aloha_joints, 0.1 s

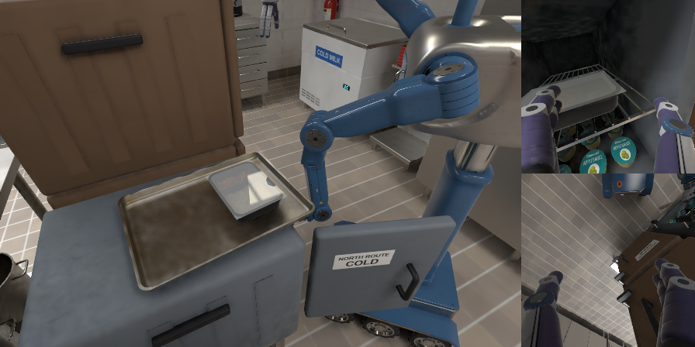R joints 134 0 39 0 -93 -90, 666 -227 1211, 2 0 -100, 0 100 0, 126, tips 0 -75 146, 12 74 147, -12 74 147. L joints 67 -2 77 31 94 81, 548 317 699, 87 47 -10, 44 -87 -23, 126, tips 0 75 145, 12 -74 146, -12 -75 146. Torso joints 737. Camera 273 940 1466, 29 -72 -63, -94 -34 -4
[1.177, -0.042, 1.351, 0.535, 1.639, 1.417, 1.00, 0.000, 0.075, 0.145, 0.012, -0.074, 0.146, -0.012, -0.075, 0.146, 2.340, 0.000, 0.688, -0.002, -1.617, -1.570, 1.00, 0.000, -0.075, 0.146, 0.012, 0.074, 0.147, -0.012, 0.074, 0.147, 0.737]

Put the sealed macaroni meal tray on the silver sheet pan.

[1.163, -0.057, 1.349, 0.555, 1.636, 1.463, 0.94, 0.000, 0.075, 0.146, 0.012, -0.075, 0.146, -0.012, -0.065, 0.150, 2.328, -0.002, 0.665, -0.001, -1.629, -1.569, 1.00, 0.000, -0.075, 0.146, 0.012, 0.074, 0.147, -0.012, 0.074, 0.147, 0.736]
